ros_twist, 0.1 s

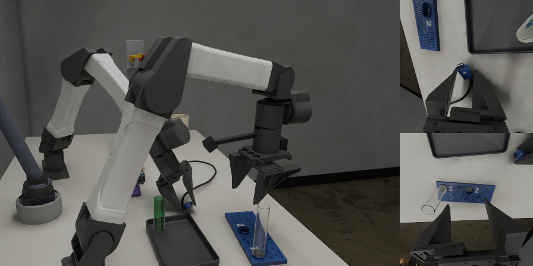R 395 -294 120, 2 3 -100, -1 100 3, 75. L 334 -136 22, 41 -32 -85, -78 37 -51, 37. Camera -11 -821 432, 46 84 -27, 88 -47 4

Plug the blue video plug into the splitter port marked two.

right_twist: {linear: {x: 0.000, y: 0.000, z: 0.000}, angular: {x: 0.00, y: 0.00, z: 0.00}}
right_gripper: {position: 0.075}
left_twist: {linear: {x: -0.010, y: -0.008, z: 0.000}, angular: {x: 0.01, y: -0.06, z: 0.00}}
left_gripper: {position: 0.023}
